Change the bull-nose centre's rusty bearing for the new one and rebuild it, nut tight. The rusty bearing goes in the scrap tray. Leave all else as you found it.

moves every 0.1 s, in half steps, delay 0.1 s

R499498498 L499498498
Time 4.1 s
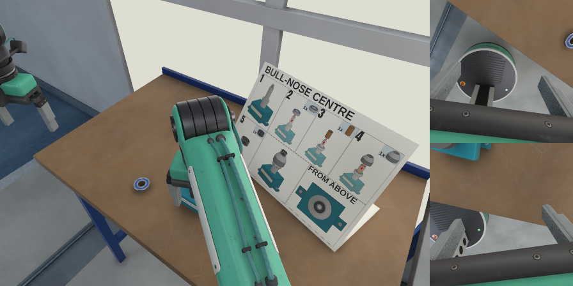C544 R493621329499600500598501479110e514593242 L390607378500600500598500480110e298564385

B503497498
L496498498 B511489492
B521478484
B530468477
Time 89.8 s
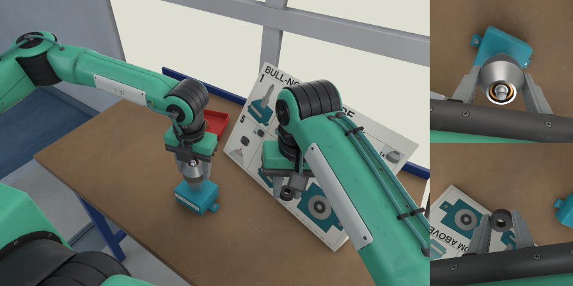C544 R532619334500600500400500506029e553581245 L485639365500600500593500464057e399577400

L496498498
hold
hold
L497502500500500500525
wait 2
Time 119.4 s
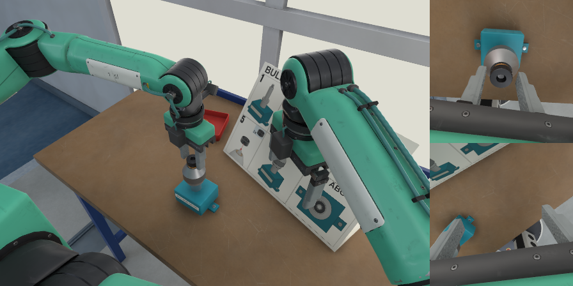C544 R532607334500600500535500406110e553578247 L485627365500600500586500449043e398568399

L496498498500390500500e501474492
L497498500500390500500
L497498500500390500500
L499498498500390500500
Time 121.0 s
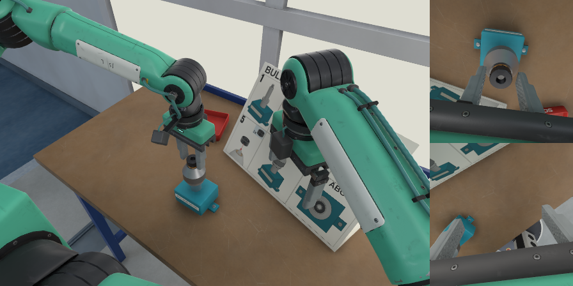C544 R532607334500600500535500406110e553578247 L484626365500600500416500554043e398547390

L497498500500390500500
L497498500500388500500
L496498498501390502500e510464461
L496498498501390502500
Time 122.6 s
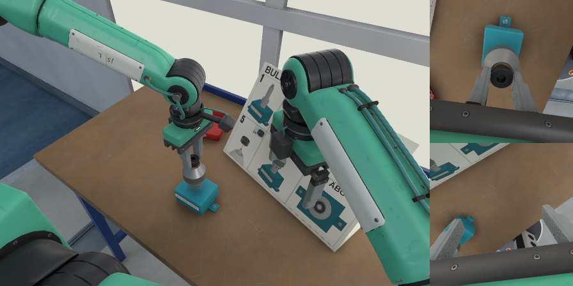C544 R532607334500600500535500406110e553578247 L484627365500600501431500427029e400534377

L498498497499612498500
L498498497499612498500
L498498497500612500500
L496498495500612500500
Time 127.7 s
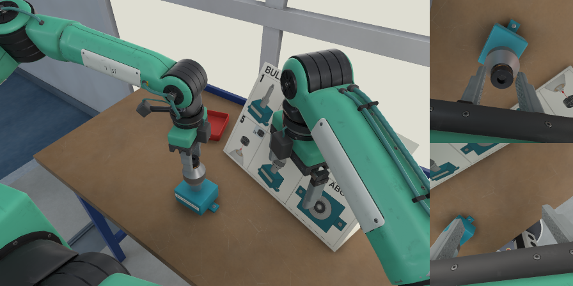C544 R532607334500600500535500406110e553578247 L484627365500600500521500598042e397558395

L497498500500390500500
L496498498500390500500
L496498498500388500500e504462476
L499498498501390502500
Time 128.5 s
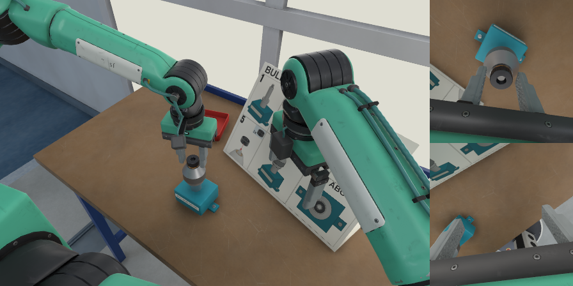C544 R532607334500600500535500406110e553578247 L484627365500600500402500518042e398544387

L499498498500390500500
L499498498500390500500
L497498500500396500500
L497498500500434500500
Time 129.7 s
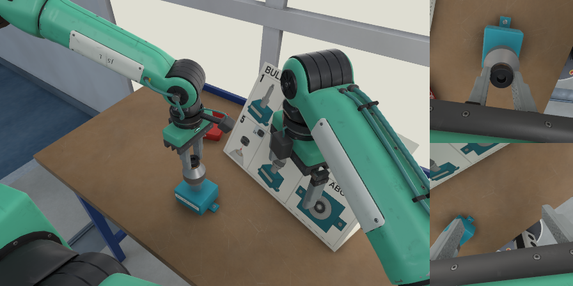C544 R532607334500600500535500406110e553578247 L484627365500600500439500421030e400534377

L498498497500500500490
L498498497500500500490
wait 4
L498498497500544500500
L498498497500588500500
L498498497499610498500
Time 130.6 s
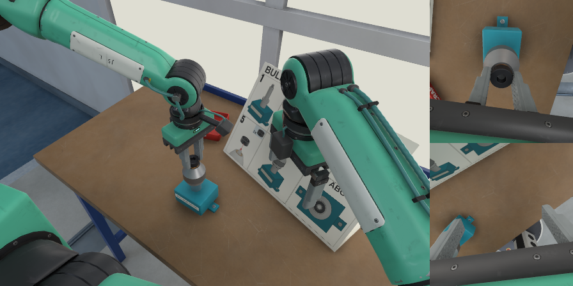C544 R532607334500600500535500406110e553578247 L484627365500600500418500442030e399537380

L498498497499612498500
L496498495500614500500
L496498495500614500500
L496496495497612500500
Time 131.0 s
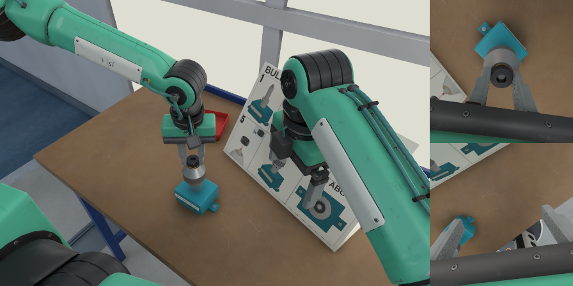C544 R532607334500600500535500406110e553578247 L485627365500600501400500509030e398543386

L495496496497612500500
L495496496498612501500
L495496496500612500500
L495496496500612500500
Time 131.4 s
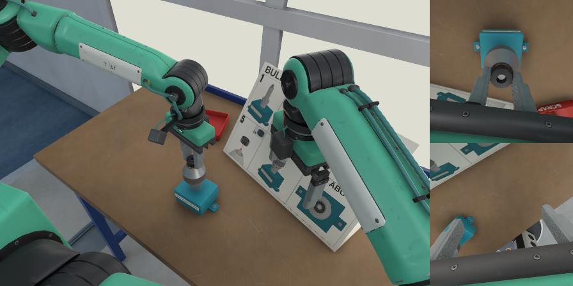C544 R532607334500600500535500406110e553578247 L485627365500600500437500578030e398550391

L495496496498614501500e503532513
L495496496498614501500
L493496498500612500500
L493496498498612501500
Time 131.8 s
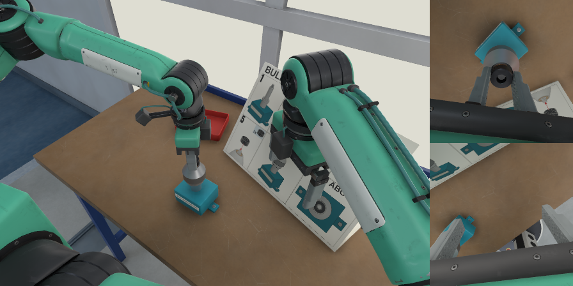C544 R532607334500600500535500406110e553578247 L485627365500600500522500598030e397558395

L494496499498612501500
L494496499500612500500
L494496499500612500500
L494496499498612501500e504522505
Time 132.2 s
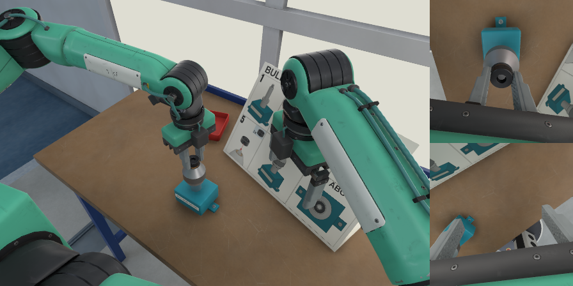C544 R532607334500600500535500406110e553578247 L485627365500600500580500560030e398563397

L494496499500612500500
L494496499500612500500
L496496501500612500500
L496496501500610500500
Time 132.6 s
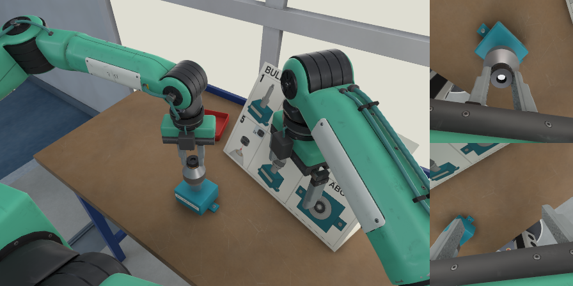C544 R532607334500600500535500406110e553578247 L484627365500600500599500484030e397567399

L497496500500612500500
L497496500500612500500
L497496500500610500500
L497496500500610500500
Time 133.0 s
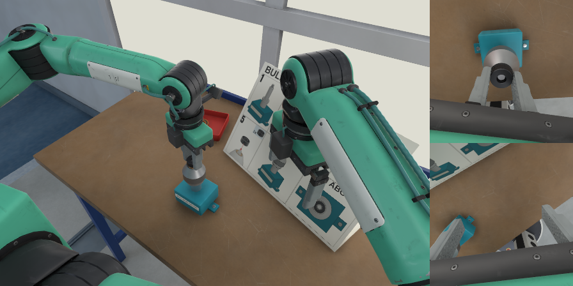C544 R532607334500600500535500406110e553578247 L484628365500600500556500417030e398572400

L497496500500604500513e504508499
L497496500500566500500
L498496497500526500500
hold
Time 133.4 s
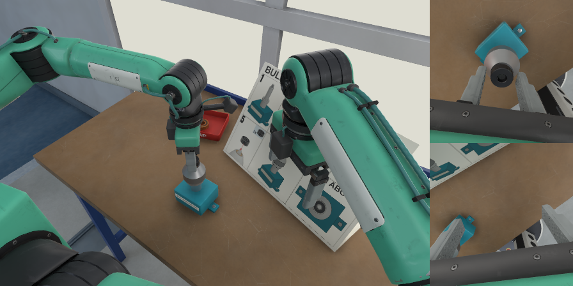C544 R532607334500600500535500406110e553578247 L484627365500600500500500400043e398574400

hold
L497500500
hold
L497498500
hold
L497498500500492500500
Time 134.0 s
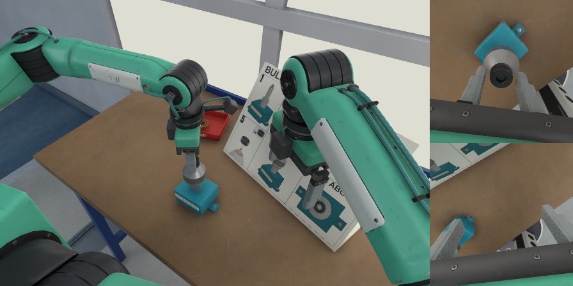C544 R532607334500600500535500406110e553578247 L484627365500600500500500400043e398574400

L496498498500454500500
L496498498500414500500
L497498500500394500500
L497498500500390500500
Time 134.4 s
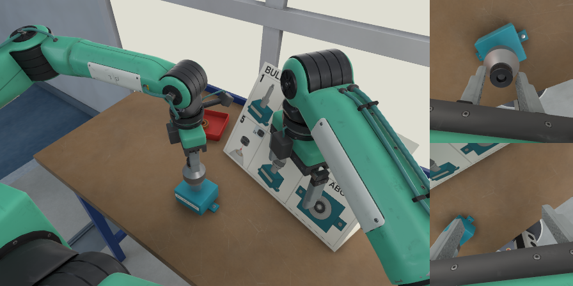C544 R532607334500600500535500406110e553578247 L484627365500600500549500413043e398572400

L499498498500388500500
L498498497500390500500
L497498500500390500500
L497496500500390500500
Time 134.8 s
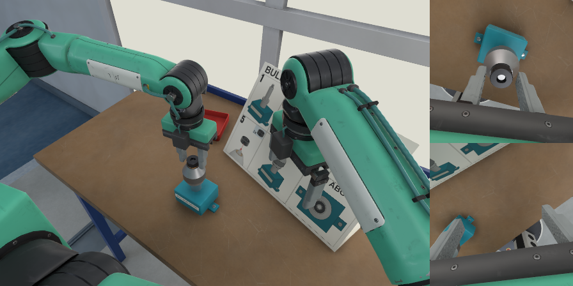C544 R532607334500600500535500406110e553578247 L484627365500600500594500465043e398570399

L497498500500388500500e501476492
L496498498500388500500
L496496498500388500500
L496498498500390500500
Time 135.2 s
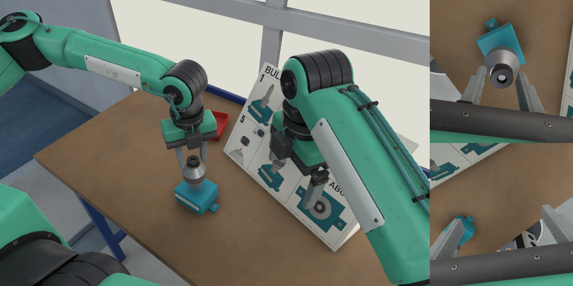C544 R532607334500600500535500406110e553578247 L484627365500600500590500544043e397565398

L499498498500390500500
L499498498500390500500
L497498500501388502500
L496498498501388502500
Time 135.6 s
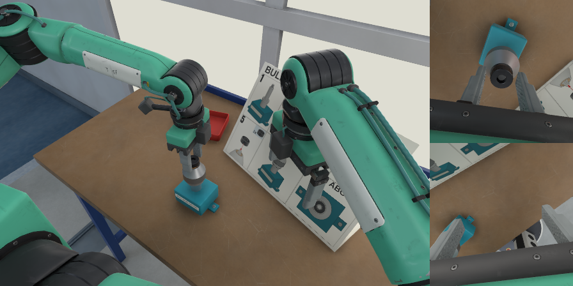C544 R532607334500600500535500406110e553578247 L484627365499600500521501598043e397559396

L497498500502390499500
L497498500502390499500e502468483
L497498500500388500500
L498498497500388500500
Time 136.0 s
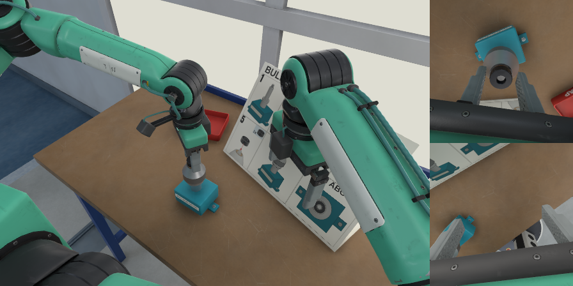C544 R532607334500600500535500406110e553578247 L484627365500600500453500588043e397554394

L498498497500390500500
L497498500500390500500
L497498500500390500500
L497498500500388500500
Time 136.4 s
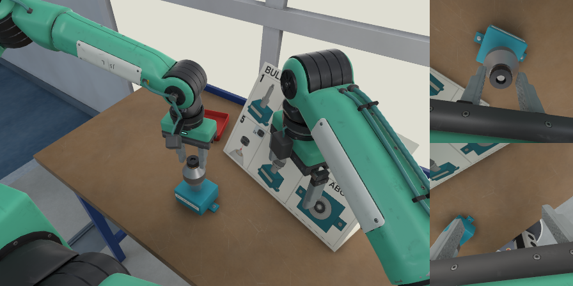C544 R532607334500600500535500406110e553578247 L484627365500600500404500528043e398548390

L497498500501388502500
L497498500501390502500
L498498497500390500500
L496498498500396500500
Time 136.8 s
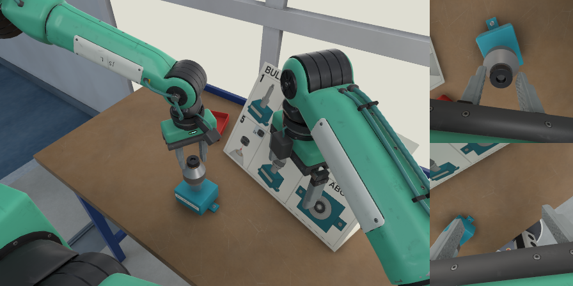C544 R532607334500600500535500406110e553578247 L484627365500600500419500442043e399539382

L497496500500432500500
hold
hold
L497500500500500500460
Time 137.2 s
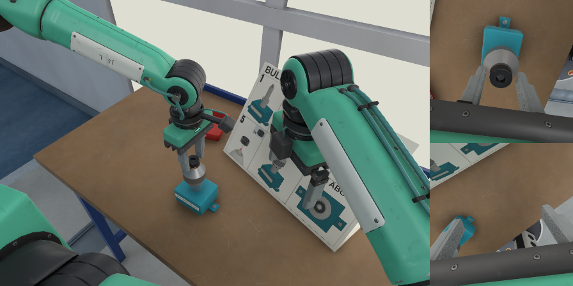C544 R532607334500600500535500406110e553578247 L484627365500600500440500420043e399536379

L496498498502500499460
L496498498502502499468
L496498498500502500500
hold
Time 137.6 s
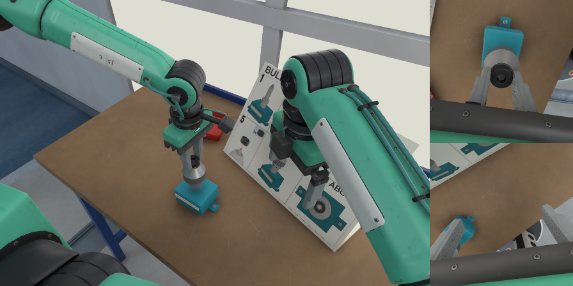C544 R532607334500600500535500406110e553578247 L484627365500600500440500420029e399536379

hold
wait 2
L496498498500544500500
L496498498500588500500
L496498498500608500500
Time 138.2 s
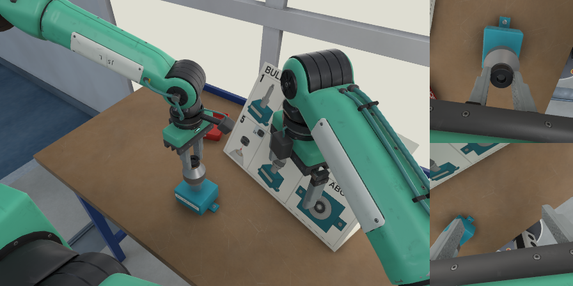C544 R532607334500600500535500406110e553578247 L484627365500600500431500427029e399537380

L496498498500608500500
L496498498500608500500e501536527
L496498498500610500500
L496498498498610501500
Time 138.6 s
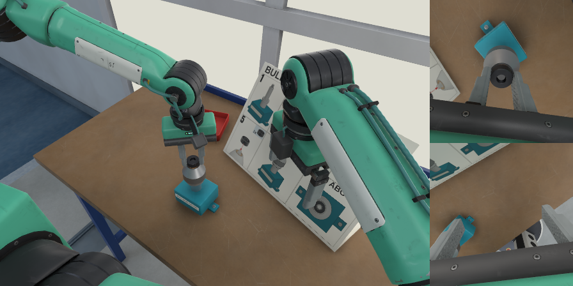C544 R532607334500600500535500406110e553578247 L485627365500600500400500506029e398545388

L495498496498610501500
L495498496497608500500
L495498496499610498500
L495498496500610500500
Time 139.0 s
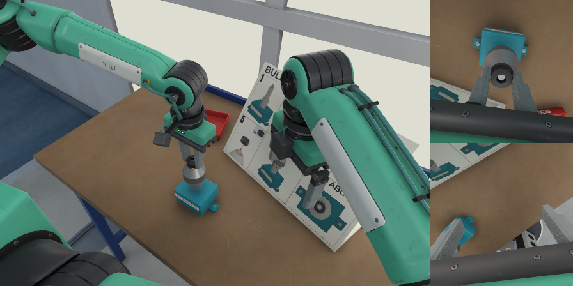C544 R532607334500600500535500406110e553578247 L485627365500600500433500575029e397553393

L495498496498610501500
L496498498498610501500e503530510
L496498498500610500500
L496496498500608500500
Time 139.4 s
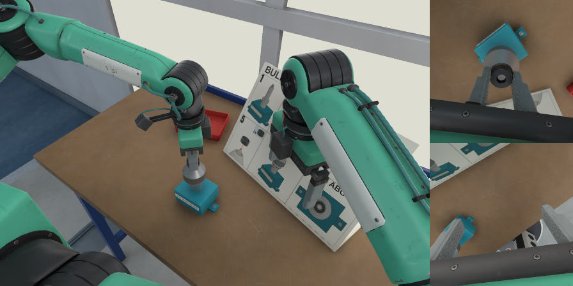C544 R532607334500600500535500406110e553578247 L485628365500600500496500600029e398557395

L494496499498608501500
L494496499498610501500
L494496499500610500500
L494496499498610501500
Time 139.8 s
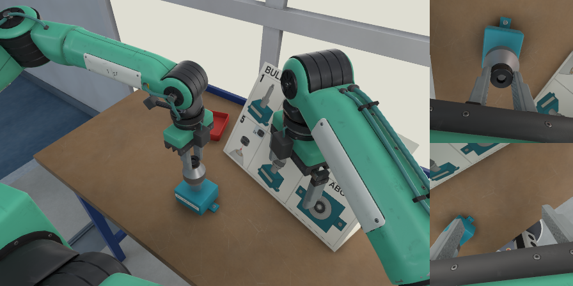C544 R532607334500600500535500406110e553578247 L485628365500600501575500566029e397564398

L494496499498610501500
L496496498500610500500e504518502
L496496498500608500500
L497496500500608500500
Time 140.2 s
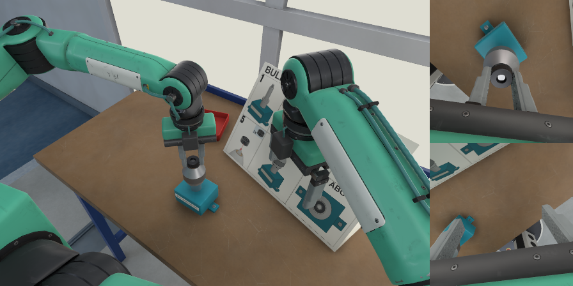C544 R532607334500600500535500406110e553578247 L484628365500600500600500494029e398568399

L497496500500608500500
L497496500500610500500
L497496500500608500500
L497496500500596500500
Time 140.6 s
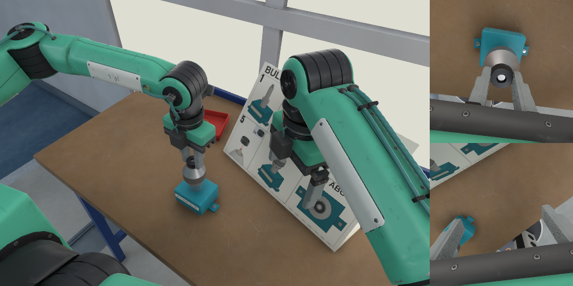C544 R532607334500600500535500406110e553578247 L484628365500600500567500426030e398572400

L496496498500586500500
L496498498500580500500
L497498500500574500500
L497498500500548500500
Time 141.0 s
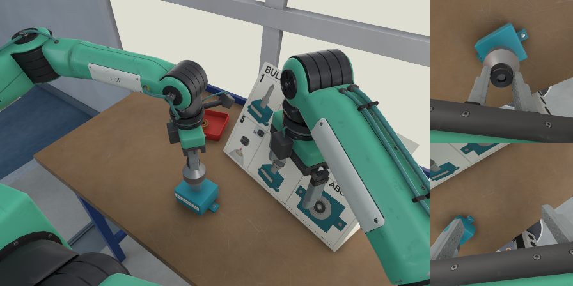C544 R532607334500600500535500406110e553578247 L484628365500600500513500401031e398575400

hold
hold
hold
L496498498500500500513
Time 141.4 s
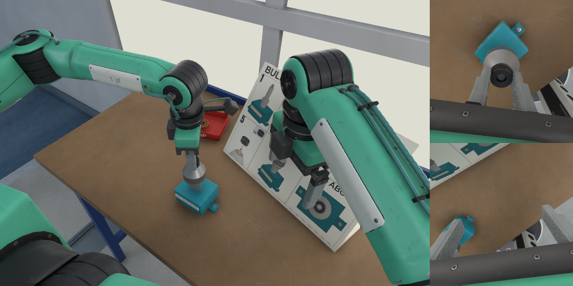C544 R532607334500600500535500406110e553578247 L484628365500600500498500400029e398575400

hold
hold
L499498498
hold
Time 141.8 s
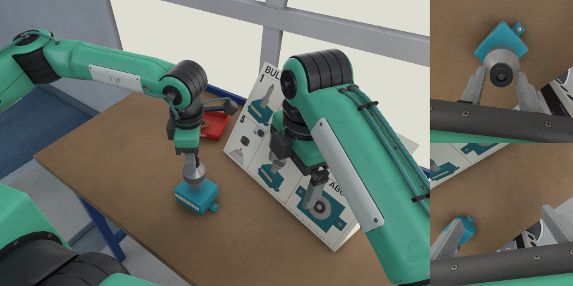C544 R532607334500600500535500406110e553578247 L484628365500600500498500400042e398575400

hold
hold
L497498500500472500500
L497498500500444500500
L496498498502432499500e500486497
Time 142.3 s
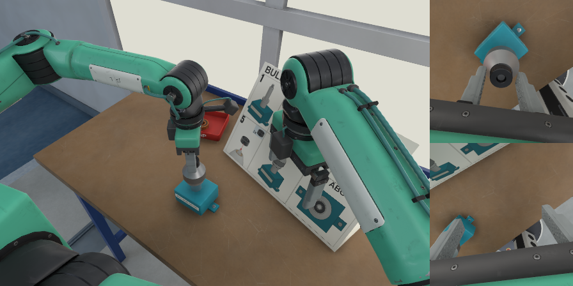C544 R532607334500600500535500406110e553578247 L484628365500600500511500401042e398575400

L496498498502436499500
L497498500500458500500
hold
hold
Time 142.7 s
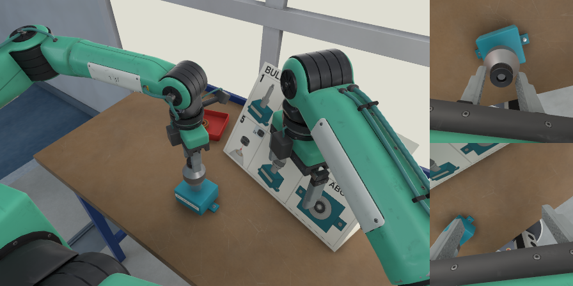C544 R532607334500600500535500406110e553578247 L484628365500600500547500411042e398573400

L498498497500500500460
L498498497500500500460
L496498498500500500462
L497498500
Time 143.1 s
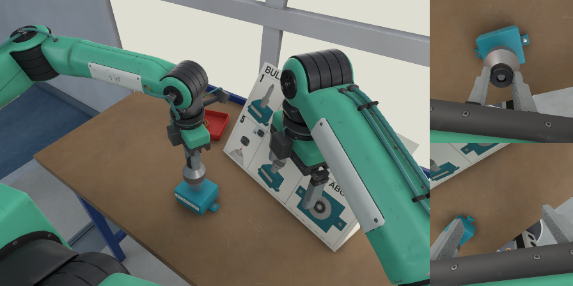C544 R532607334500600500535500406110e553578247 L484628365499600500547500412029e398573400

hold
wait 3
L497498500502540499500
L497498500500572497500
L496498498500558500500
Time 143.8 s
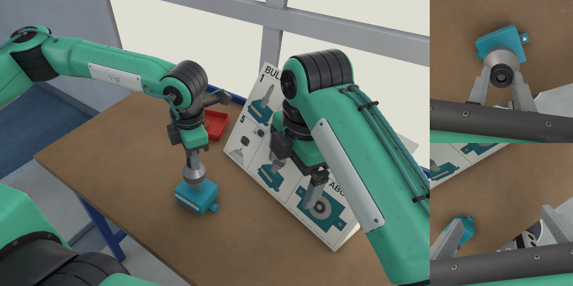C544 R532607334500600500535500406110e553578247 L484628365500600500524500403030e398574400

L496498498500526500500
hold
L497498500500502500500
L497498500500500500524
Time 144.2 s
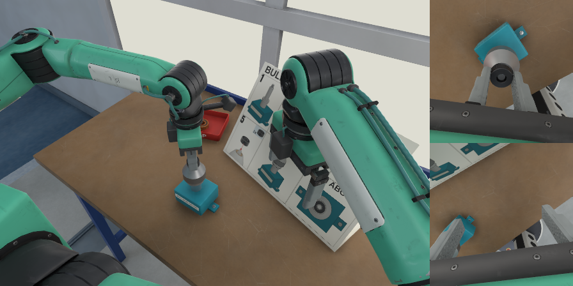C544 R532607334500600500535500406110e553578247 L484628365500600500514500401030e398574400

hold
hold
hold
L498494497
L498474497
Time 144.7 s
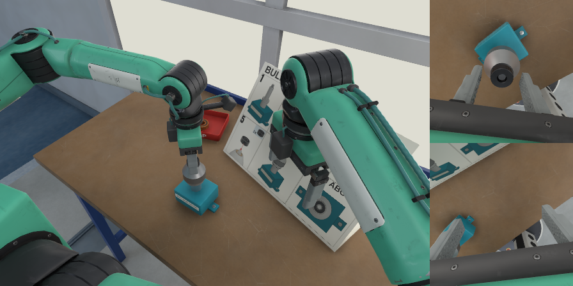C544 R532607334500600500535500406110e553578247 L484628365500600500514500401054e398574400

L494452499500494500540
L480432498500484500540
L462426497500474500540
L437432494500470500529
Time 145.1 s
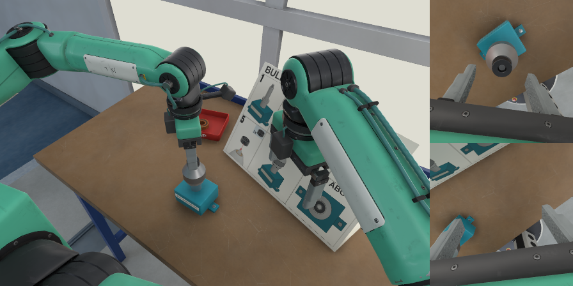C544 R532607334500600500535500406110e553578247 L482617364500600500521500402092e395567400

L417446494500470500500
L405460493500474500500e432468527
L408474493500478500500
L425484492500484500500
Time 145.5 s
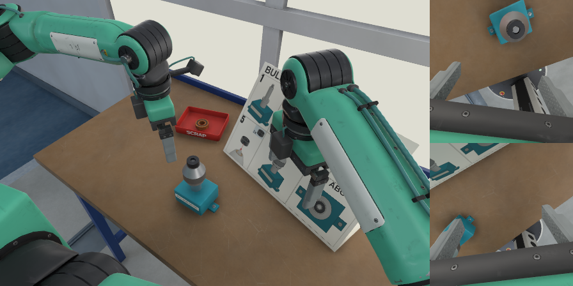C544 R532607334500600500535500406110e553578247 L465607363501600500540500409110e381561406

L447492493500490503500
L472496497500494503500
L489498499
hold
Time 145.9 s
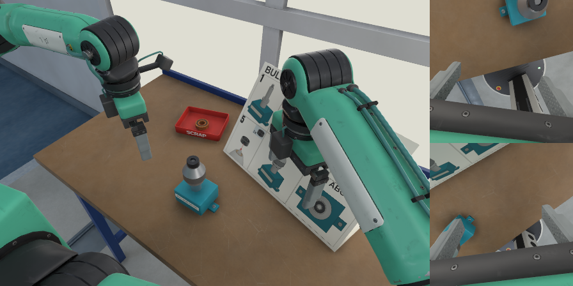C544 R532607334500600500535500406110e553578247 L457606362500600500547500412110e376560408

hold
hold
hold
hold
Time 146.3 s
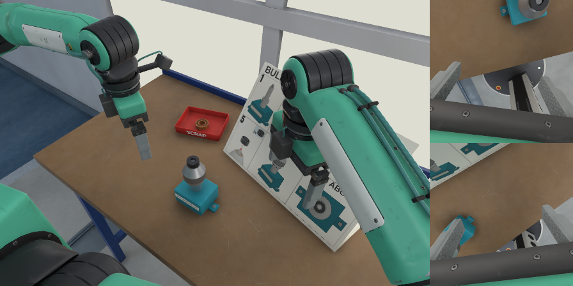C544 R532607334500600500535500406110e553578247 L456606363500600500547500412110e376560408

hold
hold
hold
hold
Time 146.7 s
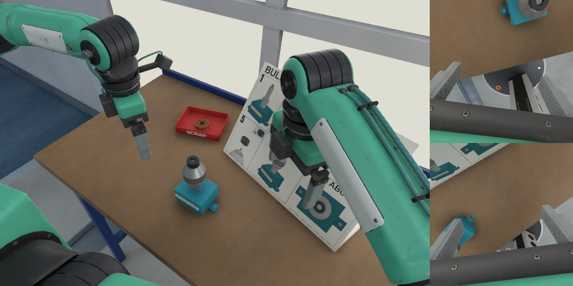C544 R532607334500600500535500406110e553578247 L457606363500600500547500412110e376560408

done
